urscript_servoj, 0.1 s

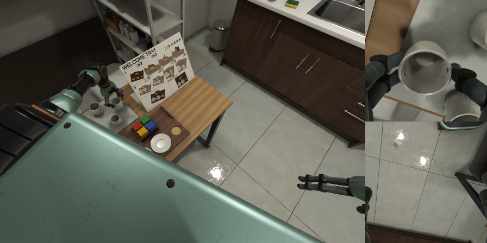R joints -8 91 143 84 -84 -37, 315 -325 340, 0 0 -100, 0 100 0, 126, tips 0 -75 146, 12 74 147, -12 74 147. L joints 5 49 62 51 -77 -16, 397 612 80, 0 0 -100, -100 -9 0, 49, tips 0 34 146, 12 -33 146, -12 -33 147. Torso joints 859. Base. Camera 111 30 802, 42 22 -88, 46 -89 0
servoj([-0.1439, 1.5866, 2.4900, 1.4667, -1.4718, -0.6454]) # right
rq_move(0) # right
set_thumb([0.000, -0.075, 0.146]) # right
set_index([0.012, 0.074, 0.147]) # right
set_middle([-0.012, 0.074, 0.147]) # right
servoj([0.0949, 0.8580, 1.0856, 0.8825, -1.3442, -0.2786]) # left
rq_move(155) # left
set_thumb([0.000, 0.034, 0.146]) # left
set_index([0.012, -0.033, 0.146]) # left
set_middle([-0.012, -0.033, 0.147]) # left
set_torso([0.859])
set_base([0.000, 0.000, 0.0000])

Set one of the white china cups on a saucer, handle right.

servoj([-0.1413, 1.5781, 2.4906, 1.4634, -1.4806, -0.6457]) # right
servoj([-0.0140, 0.9544, 1.2788, 0.9781, -1.3860, -0.2368]) # left
rq_move(186) # left
set_thumb([0.000, 0.020, 0.143]) # left
set_index([0.012, -0.022, 0.144]) # left
set_middle([-0.012, -0.021, 0.145]) # left
set_base([0.000, 0.000, -0.0002])
